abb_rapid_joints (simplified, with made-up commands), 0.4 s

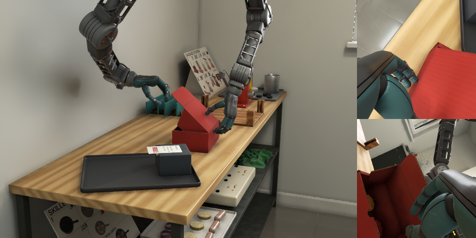R joints -32 24 -101 70 -115 -80 85, -160 -13 183, 66 9 -74, 38 82 44, 18, tips 15 30 124, 21 63 125, 4 63 125, -12 64 121. L joints -19 47 -63 107 23 -42 53, -1 115 98, -71 -23 -67, -71 29 65, 76, tips 15 -1 125, 21 -92 125, 4 -92 125, -13 -93 122. Torso joints 746. Base. Camera 1115 -1362 589, -64 73 -25, 75 66 1
T_ROB_R: MoveAbsJ [-31.7,24.0,-101.3,70.3,-115.1,-80.3,84.8], v10, fine, tool0;
T_ROB_R: g_MoveTo 17.9;
T_ROB_R: Set_thumb [15.1,30.0,124.2];
T_ROB_R: Set_index [21.1,62.8,125.2];
T_ROB_R: Set_middle [3.9,63.1,125.2];
T_ROB_R: Set_ring [-12.4,63.8,121.4];
T_ROB_L: MoveAbsJ [-19.0,47.2,-63.4,107.1,22.8,-41.5,53.3], v10, fine, tool0;
T_ROB_L: g_MoveTo 76.1;
T_ROB_L: Set_thumb [15.2,-1.2,124.8];
T_ROB_L: Set_index [20.7,-92.4,125.2];
T_ROB_L: Set_middle [3.9,-92.3,125.1];
T_ROB_L: Set_ring [-12.7,-92.8,121.8];
Set_torso [746.2];
Set_base [0.0,0.0,0.0];

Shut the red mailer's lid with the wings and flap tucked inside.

T_ROB_R: MoveAbsJ [-34.6,21.4,-101.3,75.8,-112.3,-85.9,100.2], v150, fine, tool0;
T_ROB_R: g_MoveTo 18.4;
T_ROB_R: Set_thumb [15.3,29.7,124.2];
T_ROB_R: Set_index [21.0,62.8,125.2];
T_ROB_R: Set_middle [3.9,63.2,124.7];
T_ROB_R: Set_ring [-12.2,64.5,121.9];
T_ROB_L: MoveAbsJ [-19.2,47.1,-63.3,107.1,22.5,-41.4,53.5], v10, fine, tool0;
T_ROB_L: g_MoveTo 75.7;
T_ROB_L: Set_thumb [16.0,-1.2,124.0];
T_ROB_L: Set_index [20.7,-92.2,125.2];
T_ROB_L: Set_middle [3.7,-92.1,124.8];
T_ROB_L: Set_ring [-12.6,-93.0,121.8];
Set_base [0.0,-0.1,0.0];
